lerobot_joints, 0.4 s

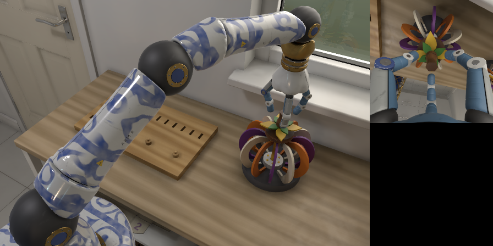R joints 17 50 -18 48 14 82 70, 615 -251 226, 1 -1 -100, -18 -98 1, 58, tips 0 -36 146, 33 18 147, -33 19 147. Torso joints 572. Base. Camera -85 -388 816, 62 39 -68, 52 -86 -2
{"j1.pos": 16.7, "j2.pos": 50.2, "j3.pos": -18.0, "j4.pos": 48.5, "j5.pos": 13.6, "j6.pos": 81.9, "j7.pos": 70.4, "grip.pos": 41, "thumb_x.pos": 0.0, "thumb_y.pos": -36.1, "thumb_z.pos": 146.4, "index_x.pos": 32.6, "index_y.pos": 18.4, "index_z.pos": 146.6, "middle_x.pos": -32.6, "middle_y.pos": 18.7, "middle_z.pos": 146.6, "t1.pos": 572.1, "forward.pos": 0.0, "left.pos": 0.0, "turn_left.pos": 0.0}

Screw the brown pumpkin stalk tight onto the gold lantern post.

{"j1.pos": 16.7, "j2.pos": 50.2, "j3.pos": -18.0, "j4.pos": 48.4, "j5.pos": 13.6, "j6.pos": 81.9, "j7.pos": 70.6, "grip.pos": 31, "thumb_x.pos": 0.0, "thumb_y.pos": -27.9, "thumb_z.pos": 146.4, "index_x.pos": 26.3, "index_y.pos": 15.3, "index_z.pos": 146.5, "middle_x.pos": -26.2, "middle_y.pos": 14.5, "middle_z.pos": 146.6, "t1.pos": 572.1, "forward.pos": 0.0, "left.pos": 0.2, "turn_left.pos": 0.0}
